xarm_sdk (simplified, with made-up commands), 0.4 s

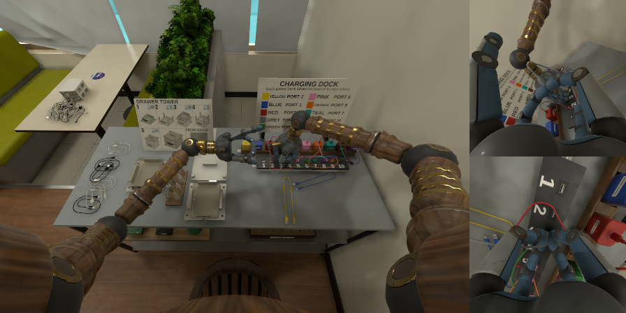R 694 -259 54, -1 8 -100, 88 -47 -5, 5, tips 0 -16 178, 12 1 179, 0 8 178, -11 -1 177. L 608 -94 261, -1 -100 0, -100 1 0, 0, tips 0 9 162, 116 0 177, 0 -9 162, -116 0 177. Base. Head 0 54. Camera 108 -1 886, 59 0 -81, 0 -100 0
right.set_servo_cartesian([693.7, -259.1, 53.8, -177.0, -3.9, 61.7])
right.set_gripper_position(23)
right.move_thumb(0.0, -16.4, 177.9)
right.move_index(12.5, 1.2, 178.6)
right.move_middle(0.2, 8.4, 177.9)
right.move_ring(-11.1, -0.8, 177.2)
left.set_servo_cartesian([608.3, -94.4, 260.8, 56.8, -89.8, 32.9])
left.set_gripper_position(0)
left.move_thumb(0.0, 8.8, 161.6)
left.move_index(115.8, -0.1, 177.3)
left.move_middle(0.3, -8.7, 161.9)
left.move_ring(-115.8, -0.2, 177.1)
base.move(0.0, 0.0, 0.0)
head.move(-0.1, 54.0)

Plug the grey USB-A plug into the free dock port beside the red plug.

right.set_servo_cartesian([693.1, -259.0, 55.9, -176.9, -3.8, 61.6])
right.set_gripper_position(1)
right.move_thumb(0.0, -5.3, 171.8)
right.move_index(-7.3, 0.1, 166.8)
right.move_middle(0.2, -9.3, 167.0)
right.move_ring(5.1, 0.3, 167.4)
left.set_servo_cartesian([609.6, -94.9, 260.3, 64.4, -89.8, 25.3])
left.move_thumb(0.0, 3.9, 157.7)
left.move_index(115.7, -0.1, 177.4)
left.move_middle(0.3, -2.5, 157.6)
left.move_ring(-116.4, -0.2, 176.4)
base.move(-0.1, -0.1, 0.0)
